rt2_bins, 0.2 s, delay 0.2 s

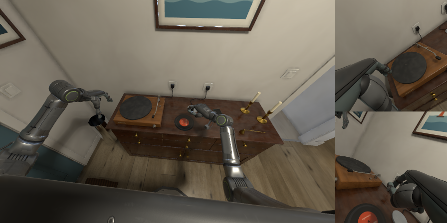R 674 -122 964, 33 37 -87, 71 50 49, 0, tips 43 87 122, 25 95 149, 5 68 149, -11 39 80, -23 40 74. L 565 446 1097, 0 0 -100, -100 0 0, 114, tips 18 13 147, 28 -124 148, 8 -124 149, -12 -47 79, -26 -46 71. Camera 132 10 1611, 65 6 -76, 10 -100 0

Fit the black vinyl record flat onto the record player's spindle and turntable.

0 127 135 107 134 118 139 255 128 128 128 128 128 128 128 128 128 128 128 128 128 128 128 128 128 128 128 128 128 0 128 128 128 128 128 128 128 128 128 128 128 128 128 128 128
